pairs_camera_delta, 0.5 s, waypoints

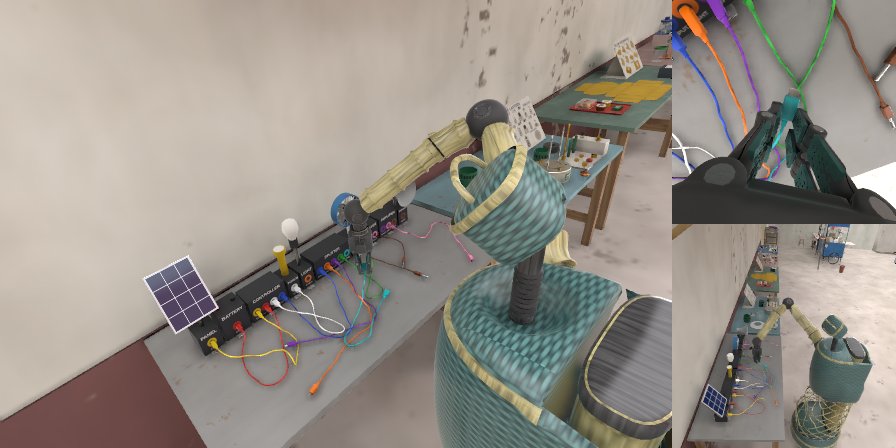R 103 154 1399, 15 84 52, 99 -10 -12, 17. Base. Camera 976, -14 -84 -52

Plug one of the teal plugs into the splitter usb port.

position x=-10 y=-28 z=+82 rotation rx=-5.2 ry=-31.0 rz=-19.2 grip=-17
